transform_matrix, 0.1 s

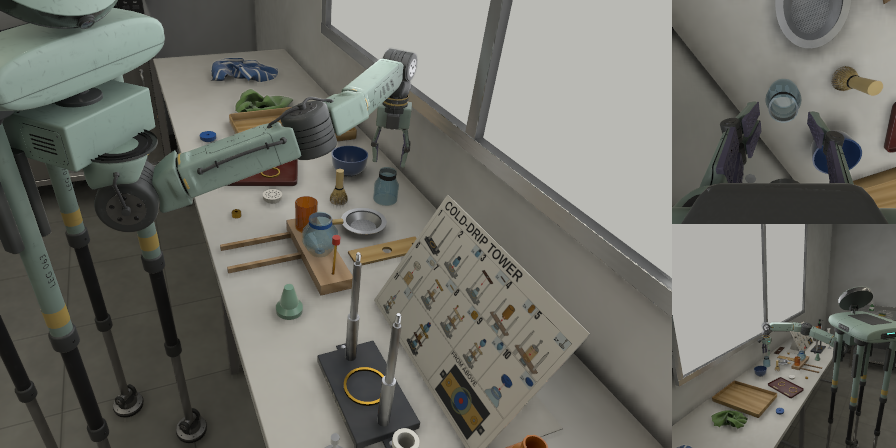R 557 582 136, 0 0 -100, -97 -25 0, 61. Base. Camera 903 -628 785, -31 76 -57, 92 40 4
matrix: 0.250 -0.968 -0.002 0.557 -0.968 -0.250 -0.002 0.582 0.001 0.003 -1.000 0.136; gripper: 0.061
base: 0.000 0.000 0.000

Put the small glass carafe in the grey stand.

matrix: 0.251 -0.968 -0.002 0.557 -0.968 -0.251 -0.002 0.582 0.001 0.003 -1.000 0.129
